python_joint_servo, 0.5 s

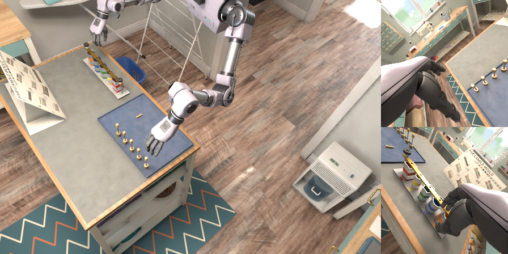R joints -3 46 113 54 -67 -11, 462 -403 163, 0 -1 -100, 89 46 0, 39, tips 15 20 124, 23 73 126, 5 74 125, -11 40 66, -27 38 59. L joints 32 28 98 28 -92 4, 592 425 293, 0 0 -100, -100 0 0, 96, tips 15 12 123, 26 -105 124, 5 -106 125, -16 -106 122, -40 -102 103. Torso joints 784. Base. Camera 930 944 1292, -40 -42 -82, -80 59 9
right.servo_j([-0.053, 0.801, 1.973, 0.938, -1.162, -0.196])
right.gripper.move(0.039)
right.move_thumb(0.015, 0.020, 0.124)
right.move_index(0.023, 0.073, 0.126)
right.move_middle(0.005, 0.074, 0.125)
right.move_ring(-0.011, 0.040, 0.066)
right.move_little(-0.027, 0.038, 0.059)
left.servo_j([0.555, 0.483, 1.704, 0.481, -1.598, 0.062])
left.gripper.move(0.096)
left.move_thumb(0.015, 0.012, 0.123)
left.move_index(0.026, -0.105, 0.124)
left.move_middle(0.005, -0.106, 0.125)
left.move_ring(-0.016, -0.106, 0.122)
left.move_little(-0.040, -0.102, 0.103)
torso.move(0.784)
base.move(0.000, 0.000, 0.000)

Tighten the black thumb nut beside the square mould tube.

right.servo_j([-0.076, 0.843, 1.993, 1.048, -1.157, -0.307])
right.move_index(0.023, 0.074, 0.125)
